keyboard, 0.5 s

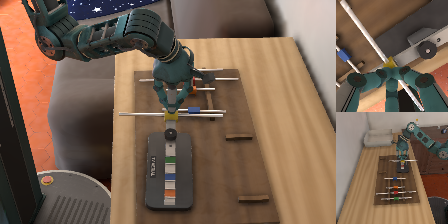R 28 768 852, 1 100 -3, -89 0 -46, 0, tips 0 -7 153, 6 4 153, -6 3 153. Camera 916, 2 68 73, 100 -2 0

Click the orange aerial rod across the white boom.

> d8 r15 w23 k1 q1 j1 thumb 0 -14 3 index 15 9 5 middle -16 9 5
